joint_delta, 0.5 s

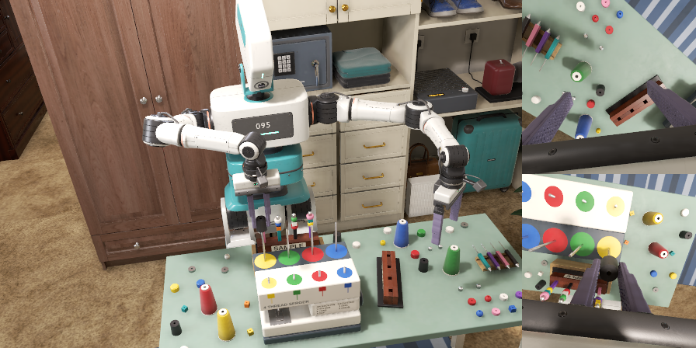R joints 117 18 -104 85 -64 87 -116, 470 -55 344, 0 0 -100, -1 -100 0, 30. L joints 90 67 -87 73 -91 93 -129, 491 507 238, 0 0 -100, 70 -71 0, 128. Torso joints 396. Base. Camera 1663 -105 1270, -84 5 -54, 11 99 -9

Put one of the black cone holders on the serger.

R470503485520472467512492
